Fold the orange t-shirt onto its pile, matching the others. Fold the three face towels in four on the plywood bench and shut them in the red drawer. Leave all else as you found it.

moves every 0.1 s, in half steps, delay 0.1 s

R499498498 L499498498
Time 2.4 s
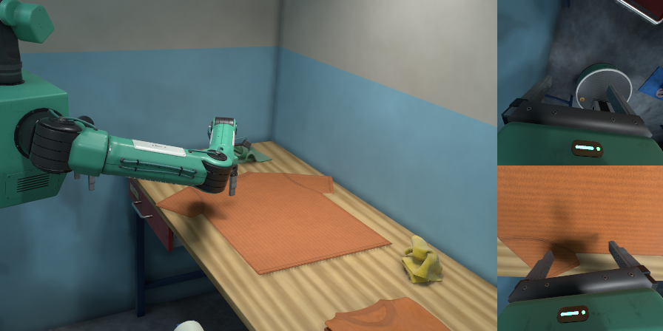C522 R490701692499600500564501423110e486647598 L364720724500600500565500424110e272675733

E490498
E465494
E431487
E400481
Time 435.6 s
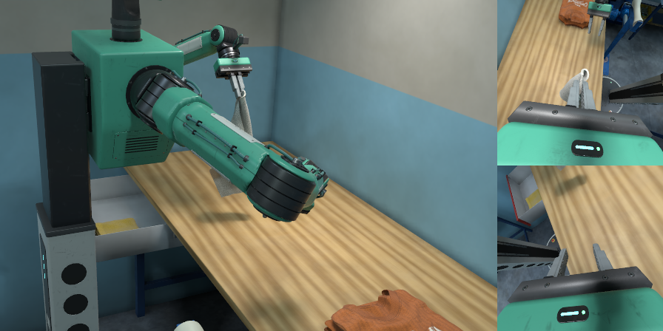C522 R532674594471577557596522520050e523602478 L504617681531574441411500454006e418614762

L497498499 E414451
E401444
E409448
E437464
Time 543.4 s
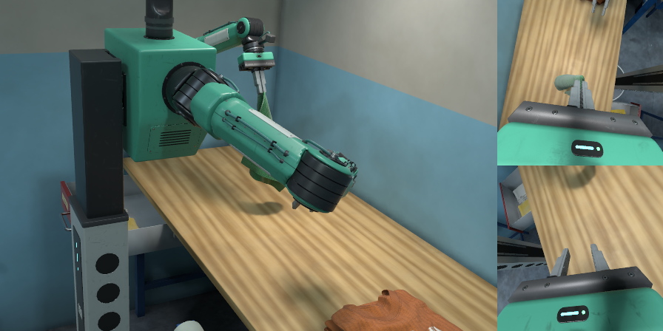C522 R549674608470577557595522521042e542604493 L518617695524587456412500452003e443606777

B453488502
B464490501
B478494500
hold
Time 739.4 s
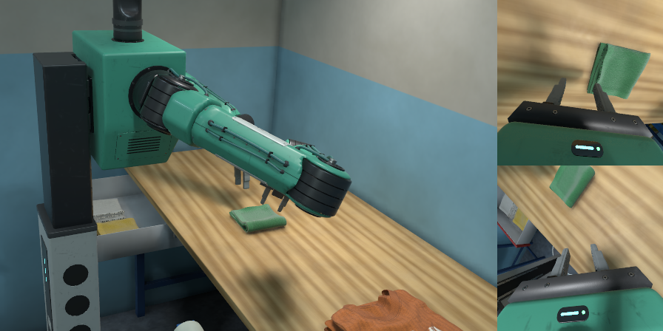C522 R530676613478587544594531486042e542609497 L510705706507599485545484412055e430617757

R511496449521474495500 L523524462
R510496448520476493500 L523524462
R510496448520476493500 L521524461
R511496451520476493500 L521522466
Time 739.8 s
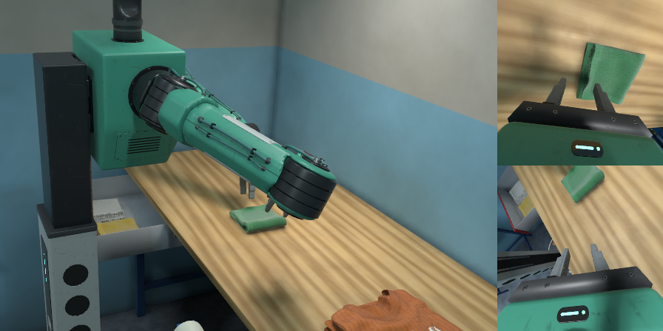C522 R533675602473581552596527508042e533604484 L515711698507599485545484412055e438622753

R506496472514484496500 L511512479
R500498491
hold
hold
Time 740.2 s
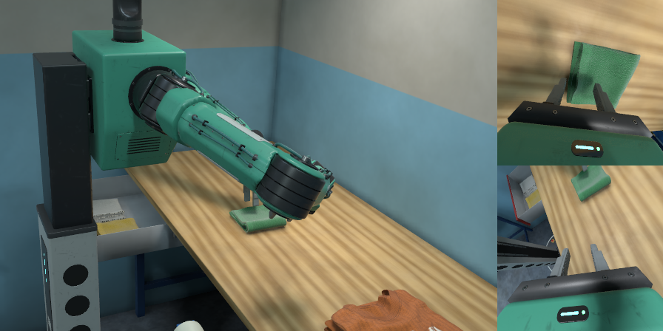C522 R535675595469576557595522521042e527601479 L518714693507599485545484412055e443625750

L497498501
hold
R497498501 L497498501
R496496503
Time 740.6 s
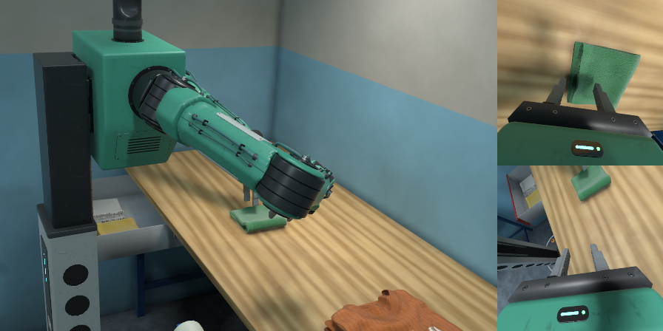C522 R535675595469576557595522521042e527601479 L518714693507599485545483412055e442625750

hold
hold
L497498501
hold
L497504501
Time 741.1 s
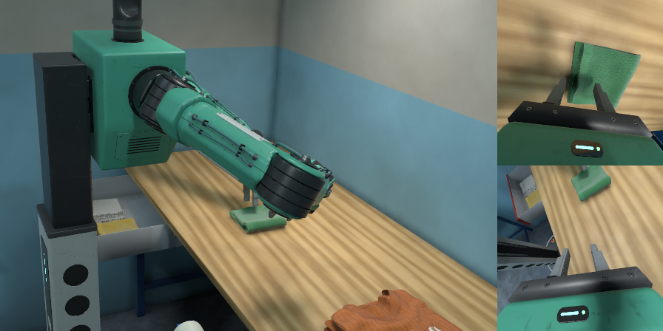C522 R535675595469576557595522521042e527601479 L518714693507599485545483412055e442625750

L497516501e507504495
L498526499e509510491
L500528500e507512490
L500530500
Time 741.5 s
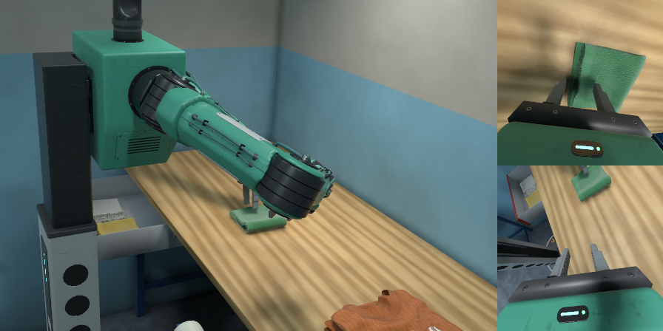C522 R535675595469576557595522521042e527601479 L518718693507599485545483412055e443626750

L498528499
L496522498
hold
L497502501
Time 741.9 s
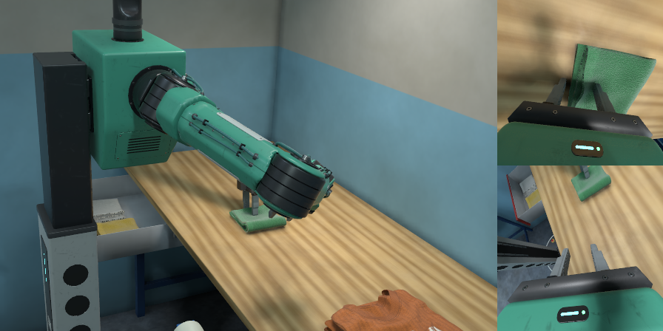C522 R535675595469576557595522521042e528601479 L518723693508599485545483412055e444629748

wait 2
L498502499500500500495
L500502496498500499490
L500502496496500498500
L499502497496500498494
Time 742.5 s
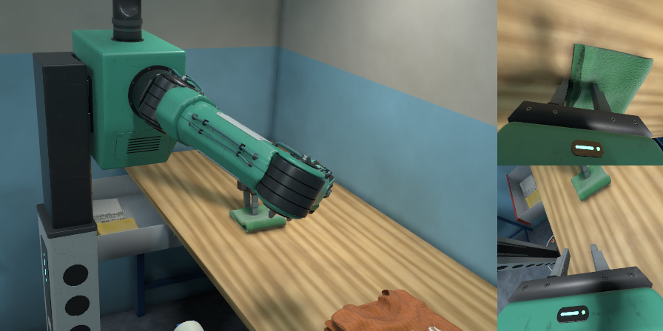C522 R535675595469576557595522521042e528601479 L518723692508598484545482412045e443629748

L500502496496500498500
L500502496496500498495
L501502494495500497500
L500502496495500497495
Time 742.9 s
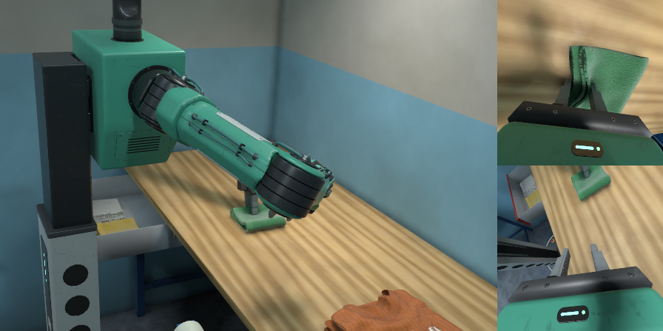C522 R535675595469576557595522521042e528601479 L519723691510598481544478413034e443630748

L498502495496500498500
L498502495496500498500
hold
hold
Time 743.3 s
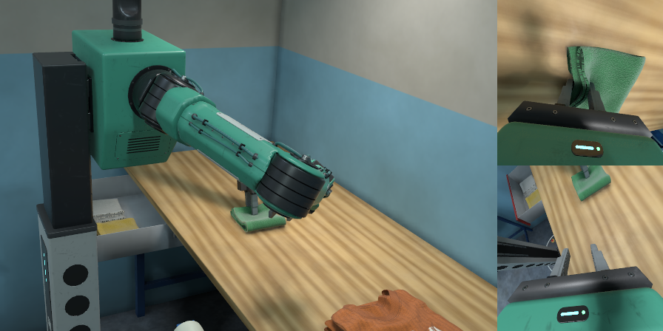C522 R535675595469576557595522521042e528601479 L519723690512597478544475414029e441630748

hold
L499502497502500501495
L500500496502500501490
L501500494
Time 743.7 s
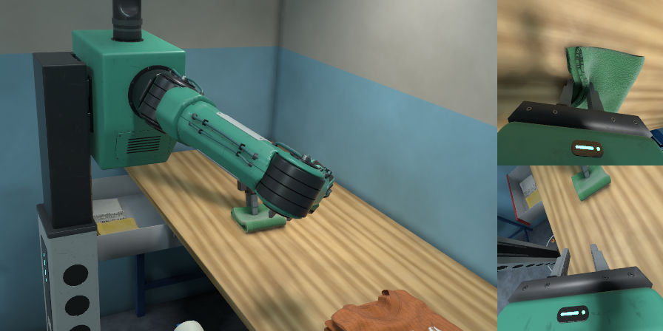C522 R535675595469576557595522521042e528601479 L520723690512597477544474414021e442630748

L500502496500500500493
L500500496
L498502495500500500491
L498502495500500500491
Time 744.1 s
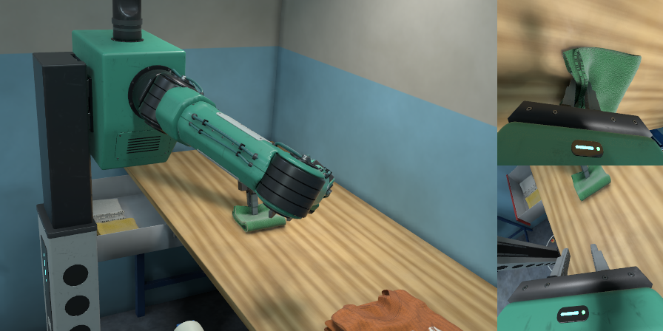C522 R535675595469576557595522521042e528601479 L520722689512597477544474414014e442630748

L497504496500500500493
L498504499500500500493
L498504499500500500493
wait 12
L496506500500500500510
L494506503500500500516
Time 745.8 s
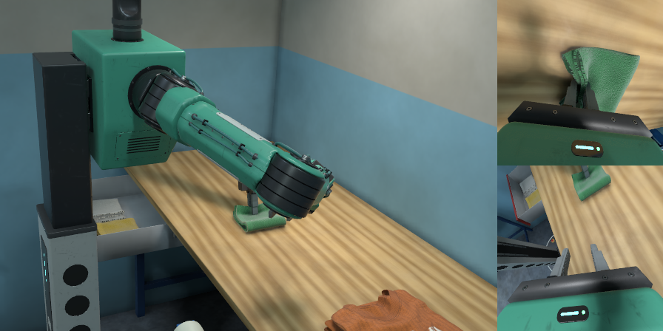C522 R535675595469576557595522521042e528601479 L520722689512597477544474414013e442630748

L494506506
L494502511502500501510
L491502513505500503500
L491502513509500505510
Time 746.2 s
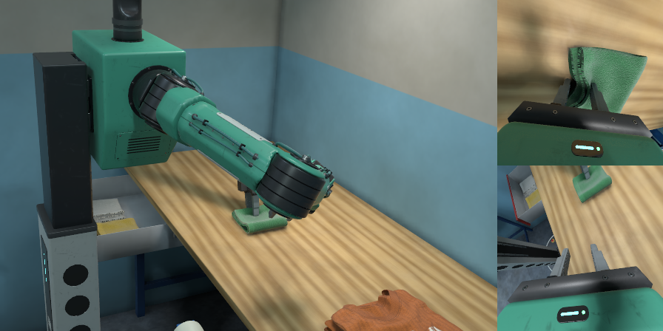C522 R535675595469576557595522521042e527601479 L520723690512597477544474414040e442631748

L493502512509500505500
L492504514509500505506
L492502511507500504500
L493502510505500503500
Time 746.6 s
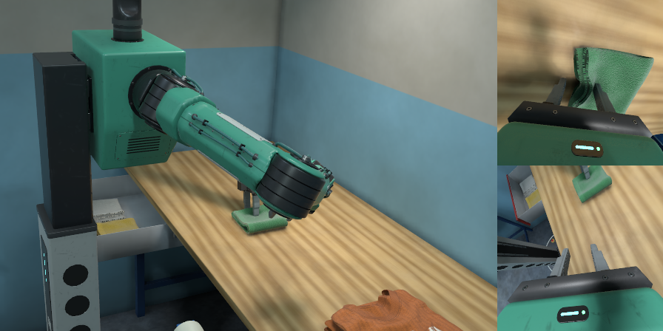C522 R535675595469576557595522521042e527601479 L519723692509598483544480412055e443630748

L493502508504500502500
hold
hold
hold
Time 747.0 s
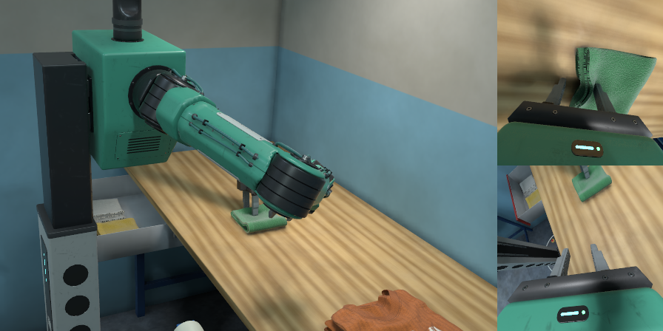C522 R535675595469576557595522521042e528601479 L518723693508598485544483412056e443629748

L496488503e507488504
L496472503
L497464501
L499464497502500501500
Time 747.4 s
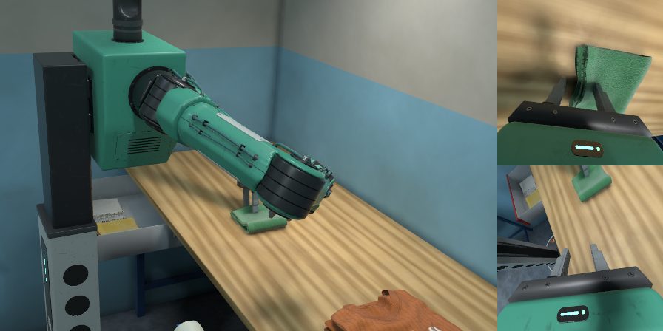C522 R535675595469576557595522521042e527601479 L518720693508599485544483412055e443627749

L506468485507500504500
L513474473511498506497
L516478463512498507500
L516476463515498506500
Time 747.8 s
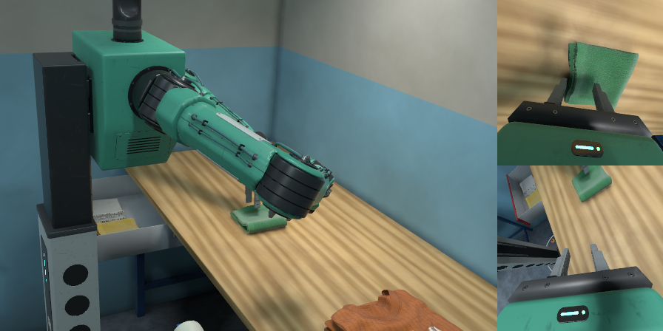C522 R535674595470576557595522521042e527601479 L520714689505599490546489412052e447625748

L516476463515498506500
L514478466512498507500
L509486480507500504500
hold
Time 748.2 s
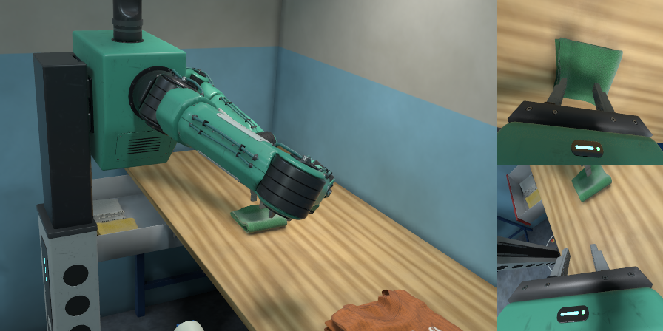C522 R535675595469576557595522521042e527601479 L524709681500600500547500412052e458624742

L497500501500500500500
hold
hold
L497498501
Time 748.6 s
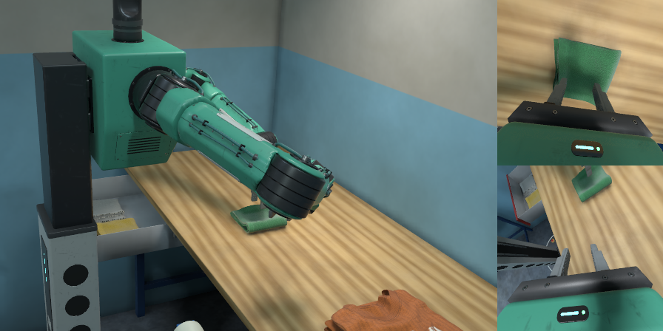C522 R535675595469576557595522521042e527601479 L524709681500600500547500412052e459624741

L502502492504500502500
L512506474509500505500e540500467
L517510459512500507500
L519510456514500508500
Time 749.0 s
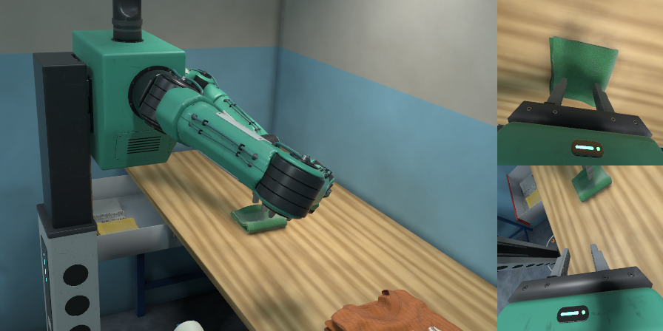C522 R535674595470577557595522521042e527601479 L526710677498600505547505412052e463624738

L518512458516500509497
L518510458515500506500
L513512468512500504500
L505518487
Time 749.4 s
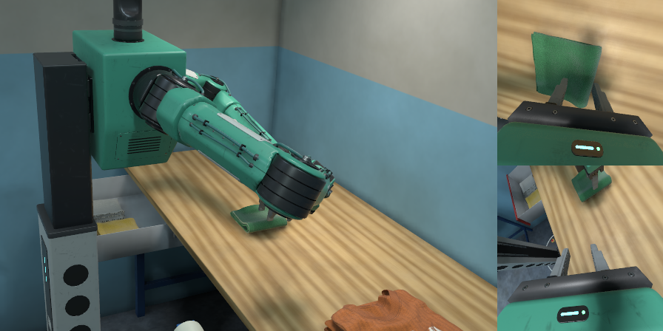C522 R535675595469576557595522521042e527601479 L530713668492599515546517413049e474626726

L498522499
L496524503
L496522503
L497522501e502508492
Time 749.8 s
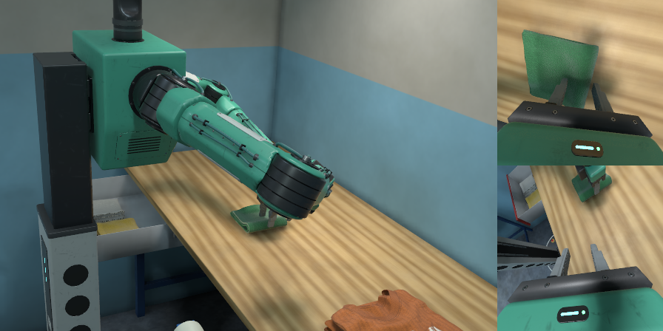C522 R535675595469576557595522521042e528601479 L530718667491598516546519413049e476629722

L499522502e506506489
L499522502
L496518503
hold
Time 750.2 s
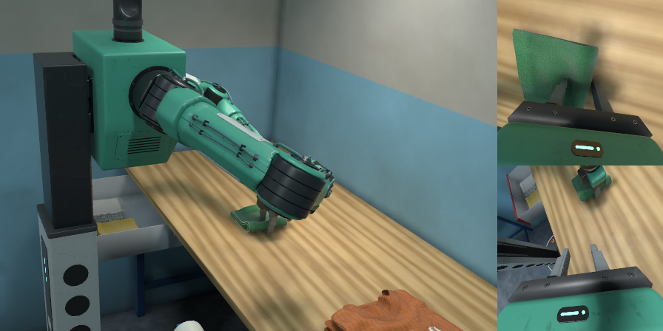C522 R535675595469576557595522521042e527601479 L531723668491598517546519413049e476631720

hold
L495502504502500501496
L494502506504500502492
L494502506504500502500
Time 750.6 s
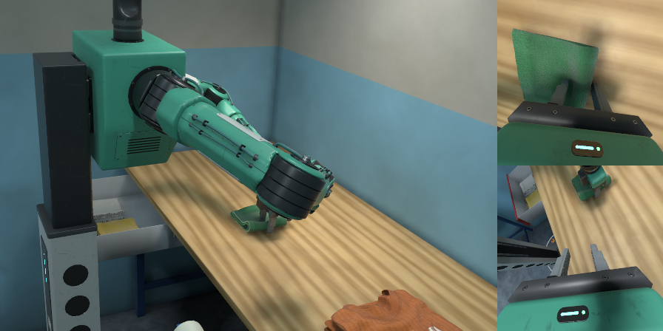C522 R535675595469576557595522521042e528601479 L530723668491598518546520414042e476631720

L495502504504500502495
L494502506504500502500
L494502506504500502495
L493502508504500502500
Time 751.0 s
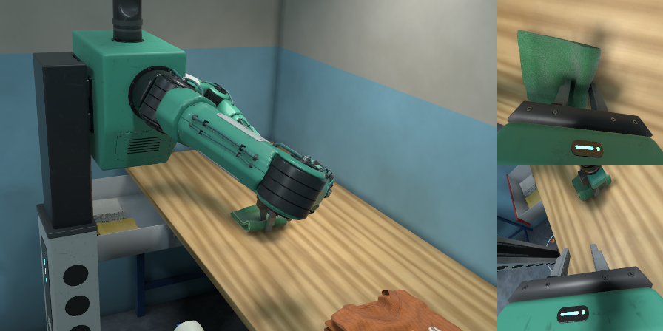C522 R535675595469576557595522521042e528601479 L530723669489597521546524414032e477631719

L493502508504500502496
L493502508504500502500
L494502506
hold
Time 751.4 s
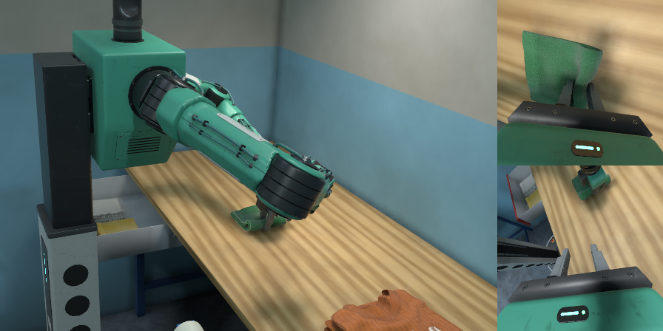C522 R535675595469576557595522521042e528601479 L529723670488596524545527415028e478630718

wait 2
L494502506500500500495
L493502508500500500490
L493500508
L493502508498498499493
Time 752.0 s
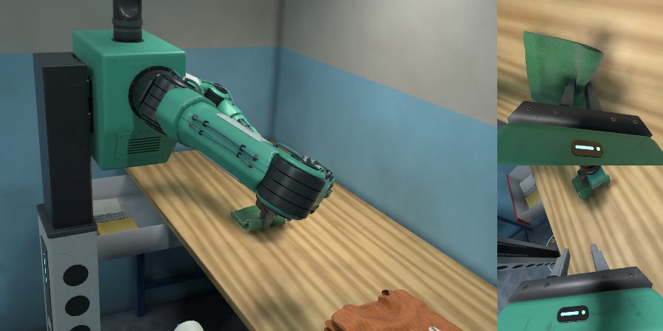C522 R535675595469576557595522521042e528601479 L529723670488596524545527415020e478630719

L493502508
L493504508500500500492
L494504506500500500492
L495506504499500502494
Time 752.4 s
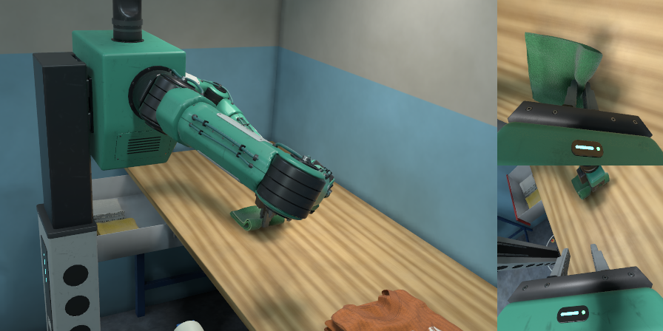C522 R535674595469576557595522521042e528601479 L529722671488597523545526415012e477630720

L495506504499500502494
L496508503500500500495
L496508503500500500495
L497508501500500500495
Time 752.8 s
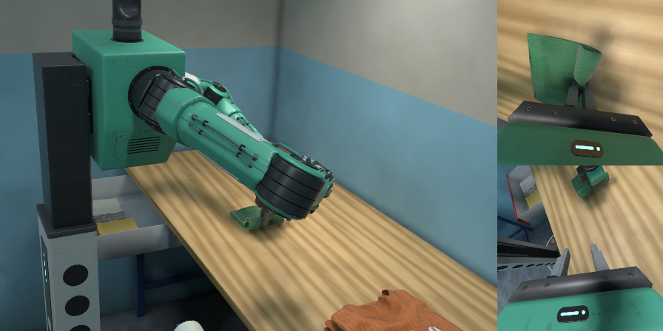C522 R535675595469576557595522521042e528601479 L528722672488596523545527415009e477630720

hold
hold
L495496504
L493484508498500499500
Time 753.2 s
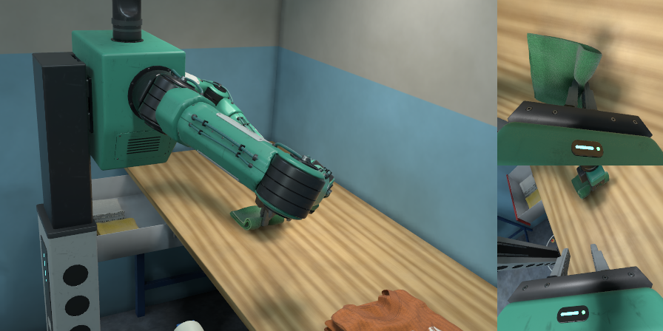C522 R535675595469576557595522521042e528601479 L528721672487596524545527415009e477630720

L493476510
L493468508499500497500
L493466508499500497500
L493468508498500499500e499478515
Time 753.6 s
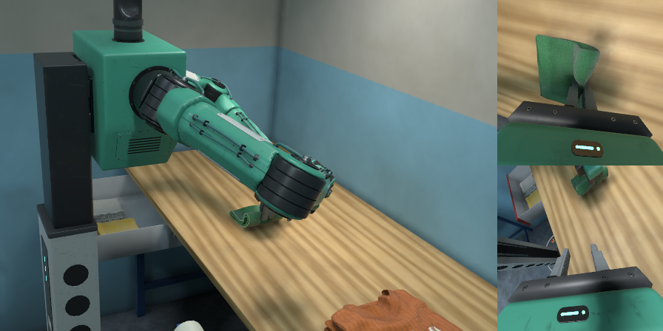C522 R535675595469576557595522521042e527601479 L528716673489597523545525414009e476628724

L492468511496500498500
L490468515493500496500
L489468517491498495500
L488468518490498497500
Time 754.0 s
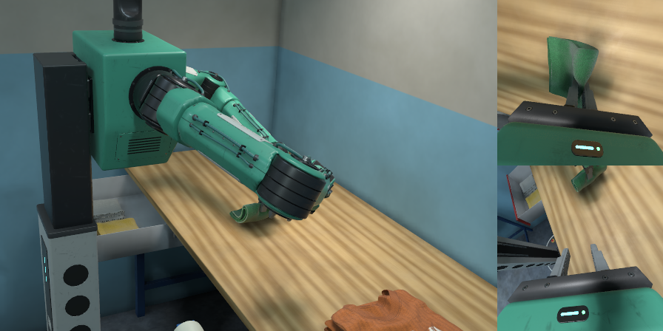C522 R535675595469576557595522521042e527601479 L526710676491598519546521414009e473623729

L487468516491500495500
L487466516491500495500
L489464517491500495500
L488462518491500495500
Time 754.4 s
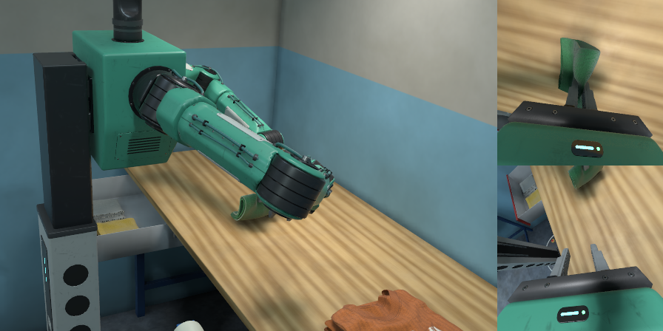C522 R535675595469576557595522521042e527601479 L524703679494599513546514413009e467620736

L485460519491500495500
L485460519491500495500e472474530
L485460519491500495500
L484460516490500497500
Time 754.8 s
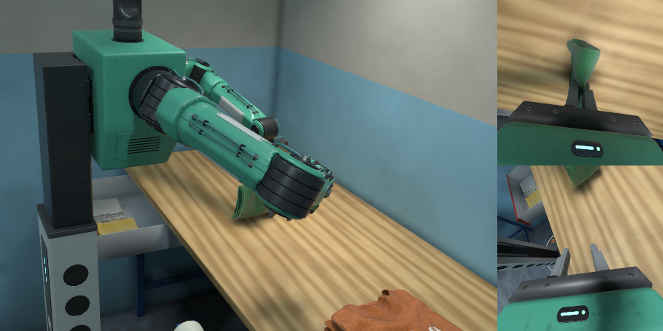C522 R535674595469576557595522521042e527601479 L522695683497600507547507412009e461615743

L482466517492500498500
L480472516495500497500
L476476514495500497500
L476478514
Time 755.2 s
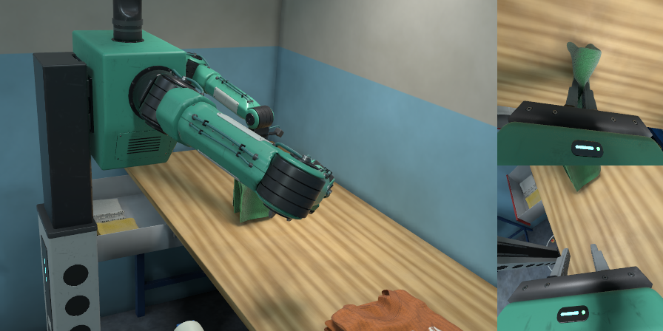C522 R535675595469576557595522521042e527601479 L518688687499600502547502412009e455612748

L484486509496500498500
hold
hold
hold
